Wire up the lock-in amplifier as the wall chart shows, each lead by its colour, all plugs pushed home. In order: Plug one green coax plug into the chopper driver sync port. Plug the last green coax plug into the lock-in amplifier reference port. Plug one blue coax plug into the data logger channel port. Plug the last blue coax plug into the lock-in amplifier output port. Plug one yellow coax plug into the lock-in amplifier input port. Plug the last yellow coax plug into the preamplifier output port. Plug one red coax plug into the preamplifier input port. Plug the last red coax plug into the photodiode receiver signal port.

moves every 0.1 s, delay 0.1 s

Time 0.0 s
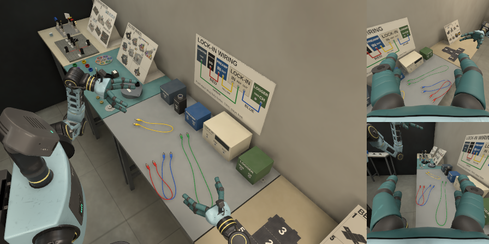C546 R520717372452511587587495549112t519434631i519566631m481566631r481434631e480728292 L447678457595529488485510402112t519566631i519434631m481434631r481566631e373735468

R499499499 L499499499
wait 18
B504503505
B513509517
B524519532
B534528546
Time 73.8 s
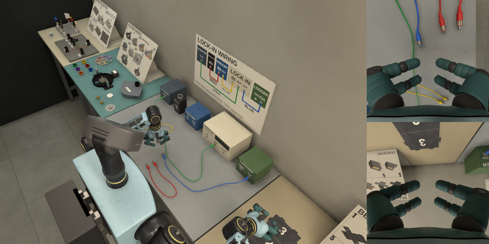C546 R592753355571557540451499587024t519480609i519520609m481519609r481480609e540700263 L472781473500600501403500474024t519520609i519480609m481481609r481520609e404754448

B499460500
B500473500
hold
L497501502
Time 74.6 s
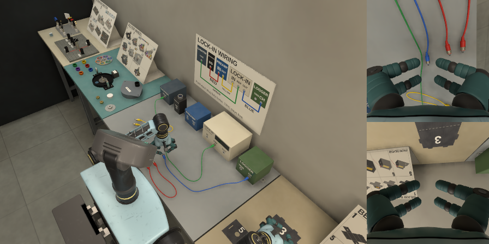C546 R596753349572557540451500587024t519480609i519520609m481519609r481480609e547700253 L477782466500600500403500474024t519520609i519480609m481481609r481520609e411754439

hold
hold
hold
hold
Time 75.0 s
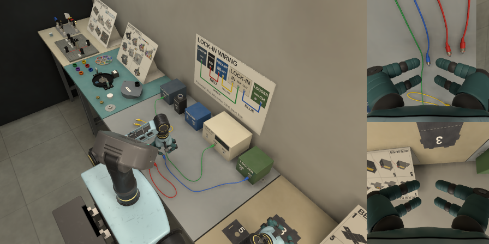C546 R597753349572557540451500587024t519480609i519520609m481519609r481480609e547700253 L477782466500600500403500474024t519520609i519480609m481481609r481520609e411754439

hold
hold
L500502498
L500506495e495497502
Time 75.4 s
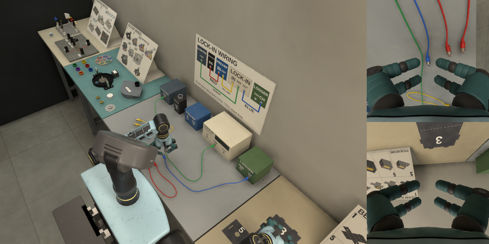C546 R597753348572557540451500587024t519480609i519520609m481519609r481480609e547700253 L477782466500600500403500474024t519520609i519480609m481481609r481520609e411754439

L501517489e489493504
L502527483e483489506
L502538479e482487506
L502544479e485491502
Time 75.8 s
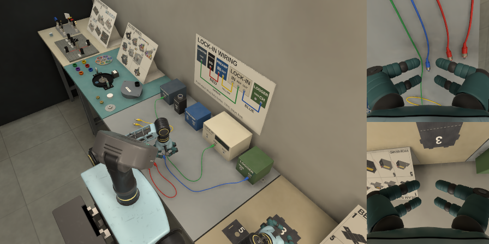C546 R597753349572557540451500587024t519480609i519520609m481519609r481480609e547700253 L478789462499600501403500474024t519520609i519480609m481481609r481520609e407752440

L501541483
L500535489
L500525494
L499517497
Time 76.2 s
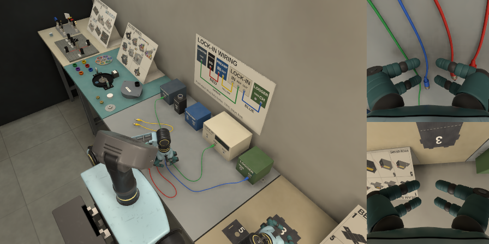C546 R597753349572557540451500587024t519480609i519520609m481519609r481480609e547700253 L479801458500600500404500474024t519520609i519480609m481481609r481520609e405751439

L499510500
L498506502
L498502506
L496500510
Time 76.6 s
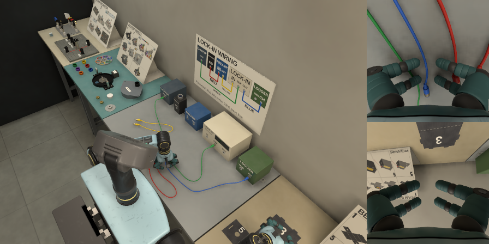C546 R597753349572557540451500587024t519480609i519520609m481519609r481480609e547700253 L479803458500600500404500474024t519520609i519480609m481481609r481520609e405751439

L495500515
L495500518
L495500517
L496500515
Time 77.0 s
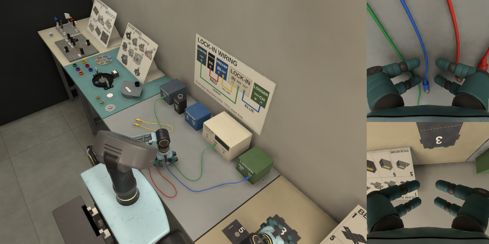C546 R597753349572557540451500587024t519480609i519520609m481519609r481480609e547700253 L477803463500600500404500474024t519520609i519480609m481481609r481520609e405750440

L496502510
L497503506
L498503503
hold
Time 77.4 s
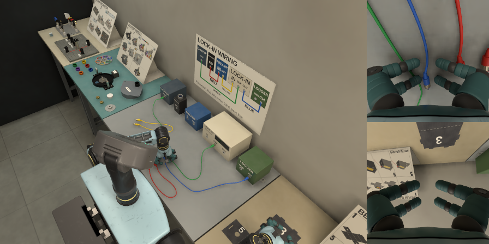C546 R597753348572557540451500587024t519480609i519520609m481519609r481480609e547700253 L477803465500600500403500474023t519519609i519480609m481481609r481520609e404750441

hold
Li500500501m500499501
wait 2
Lt500495500i500505500m500504500r500495500
hold
Lm500505500
